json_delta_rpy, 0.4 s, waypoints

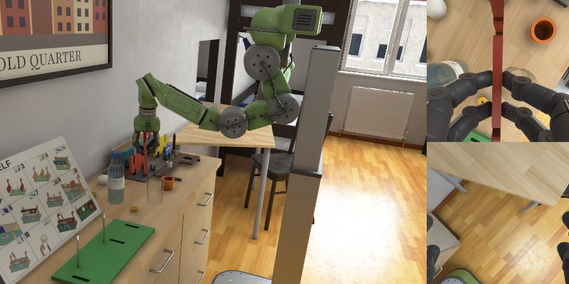R 161 -723 251, 34 -28 -90, -71 -71 -5, 126, tips 18 -74 147, 18 74 147, -18 74 147, -18 -74 147. L 460 228 203, 11 -19 -98, -88 -48 -1, 1, tips 18 8 145, 18 -10 146, -18 -9 146, -18 8 145. Base. Camera -102 1400 686, 24 -92 -32, -96 -28 9

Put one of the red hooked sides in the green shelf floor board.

{"right": {"position": {"x": 0.2, "y": 0.1, "z": -0.1}, "rotation": {"roll": 0.0, "pitch": -0.1, "yaw": 0.0}, "index": {"index_x": 0.0, "index_y": -0.1, "index_z": 0.0}, "middle": {"middle_x": 0.0, "middle_y": -0.1, "middle_z": 0.0}}, "left": {"position": {"x": -38.5, "y": 146.3, "z": 17.4}, "rotation": {"roll": 0.3, "pitch": 0.2, "yaw": 18.4}, "grip": 0.00, "thumb": {"thumb_x": 0.0, "thumb_y": -35.9, "thumb_z": -27.9}, "index": {"index_x": 0.0, "index_y": 49.7, "index_z": -47.3}, "middle": {"middle_x": 0.0, "middle_y": 48.9, "middle_z": -45.0}, "ring": {"ring_x": 0.0, "ring_y": -48.0, "ring_z": -43.9}}, "base": {"forward": 0.1, "left": 0.1, "turn_left": 0.0}}
